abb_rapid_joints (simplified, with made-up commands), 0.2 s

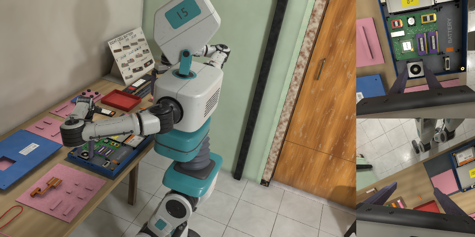R joints 96 88 -86 133 -83 97 -102, 304 -355 175, 0 0 -100, 55 83 0, 128. L joints 80 43 -95 107 -100 81 -26, 431 181 40, 0 0 -100, -100 1 0, 51. Torso joints 366. Base. Camera -409 1313 1094, 29 -81 -51, -91 -40 12
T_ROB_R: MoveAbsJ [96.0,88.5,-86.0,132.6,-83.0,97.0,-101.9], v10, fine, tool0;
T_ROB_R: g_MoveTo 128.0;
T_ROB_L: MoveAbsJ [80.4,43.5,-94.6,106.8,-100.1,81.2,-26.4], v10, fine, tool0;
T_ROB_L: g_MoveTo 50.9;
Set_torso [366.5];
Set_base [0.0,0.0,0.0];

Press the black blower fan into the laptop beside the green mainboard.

T_ROB_L: MoveAbsJ [79.6,43.3,-95.0,106.6,-101.0,80.5,-26.3], v40, fine, tool0;
T_ROB_L: g_MoveTo 40.4;
Set_base [0.1,-0.1,0.0];
